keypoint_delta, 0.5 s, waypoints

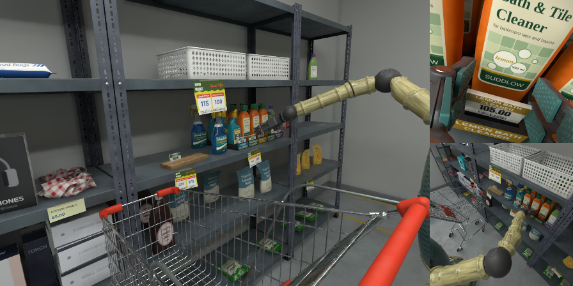R 285 249 1540, -62 49 61, 70 0 71, 65. Base. Camera 709, -1 21 98, 100 4 0

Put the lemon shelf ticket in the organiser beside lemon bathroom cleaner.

R501504504507501507493501492 B500500500
